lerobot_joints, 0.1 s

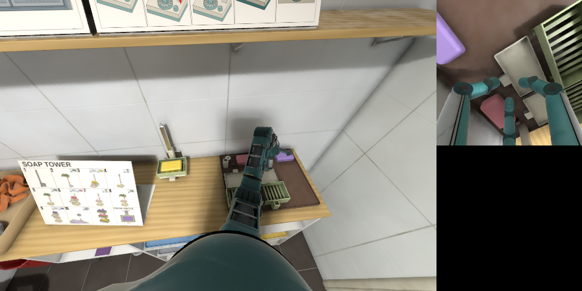R joints 10 38 75 -22 -83 -151, 599 -140 866, -8 -2 -100, -73 69 4, 40, tips 0 -29 152, 24 14 152, -25 14 152. Torso joints 640. Base. Head 10 49. Camera 107 13 1533, 65 11 -75, 17 -99 0
{"j1.pos": 10.2, "j2.pos": 38.3, "j3.pos": 75.0, "j4.pos": -22.3, "j5.pos": -82.6, "j6.pos": -151.4, "grip.pos": 27, "thumb_x.pos": 0.0, "thumb_y.pos": -28.6, "thumb_z.pos": 152.2, "index_x.pos": 24.3, "index_y.pos": 14.0, "index_z.pos": 152.2, "middle_x.pos": -24.8, "middle_y.pos": 14.3, "middle_z.pos": 152.5, "t1.pos": 640.4, "forward.pos": 0.0, "left.pos": 0.0, "turn_left.pos": 0.0, "pan.pos": 9.8, "tilt.pos": 48.7}

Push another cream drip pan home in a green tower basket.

{"j1.pos": 10.0, "j2.pos": 37.6, "j3.pos": 74.9, "j4.pos": -22.6, "j5.pos": -81.5, "j6.pos": -151.0, "grip.pos": 27, "thumb_x.pos": 0.0, "thumb_y.pos": -28.6, "thumb_z.pos": 152.2, "index_x.pos": 24.4, "index_y.pos": 13.9, "index_z.pos": 152.2, "middle_x.pos": -24.0, "middle_y.pos": 13.8, "middle_z.pos": 152.9, "t1.pos": 640.4, "forward.pos": -0.1, "left.pos": 0.0, "turn_left.pos": 0.0, "pan.pos": 9.8, "tilt.pos": 48.7}
